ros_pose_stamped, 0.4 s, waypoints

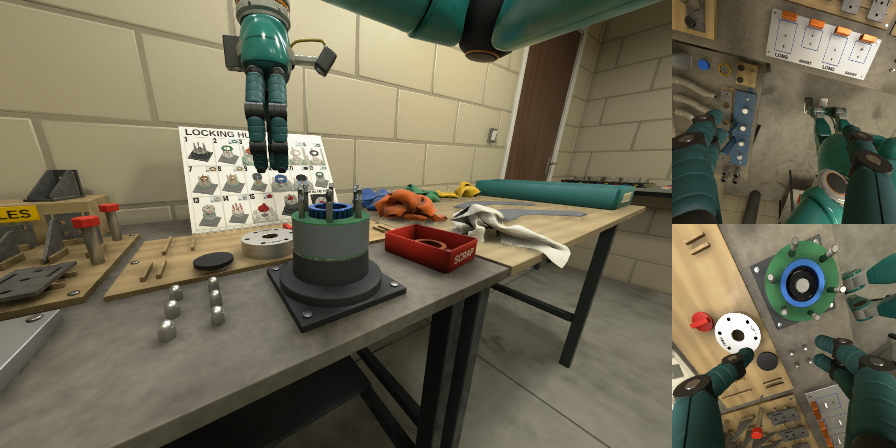R 465 -195 1025, 0 0 -100, -88 48 0, 66, tips 0 -42 146, 12 42 146, -12 41 146. L 339 403 1263, 0 0 -100, 0 -100 0, 126, tips 0 75 145, 12 -74 147, -12 -74 147. Base. Head -40 15. Camera 175 -60 1018, 74 -62 -26, -64 -77 0
right_pose: {position: {x: 0.4653, y: -0.1951, z: 1.0247}, orientation: {x: 0.510, y: -0.860, z: -0.002, w: 0.000}}
right_gripper: {position: 0.0664}
right_thumb: {thumb_x: 0.0000, thumb_y: -0.0422, thumb_z: 0.1455}
right_index: {index_x: 0.0115, index_y: 0.0416, index_z: 0.1465}
right_middle: {middle_x: -0.0115, middle_y: 0.0411, middle_z: 0.1465}
left_pose: {position: {x: 0.3393, y: 0.4029, z: 1.2626}, orientation: {x: -1.000, y: 0.000, z: -0.002, w: 0.000}}
left_gripper: {position: 0.1261}
left_thumb: {thumb_x: 0.0000, thumb_y: 0.0751, thumb_z: 0.1454}
left_index: {index_x: 0.0115, index_y: -0.0740, index_z: 0.1466}
left_middle: {middle_x: -0.0115, middle_y: -0.0740, middle_z: 0.1466}
base: {forward: 0.0000, left: 0.0000, turn_left: 0.000}
head: {pan: -0.698, tilt: 0.262}

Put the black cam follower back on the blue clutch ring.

right_pose: {position: {x: 0.5234, y: -0.1493, z: 0.9795}, orientation: {x: 0.514, y: -0.858, z: 0.002, w: -0.001}}
right_gripper: {position: 0.0670}
right_thumb: {thumb_x: 0.0000, thumb_y: -0.0432, thumb_z: 0.1457}
right_index: {index_x: 0.0115, index_y: 0.0410, index_z: 0.1465}
right_middle: {middle_x: -0.0115, middle_y: 0.0415, middle_z: 0.1464}
left_pose: {position: {x: 0.3390, y: 0.4028, z: 1.2629}, orientation: {x: -1.000, y: 0.000, z: -0.002, w: 0.000}}
base: {forward: 0.0000, left: -0.0001, turn_left: 0.000}
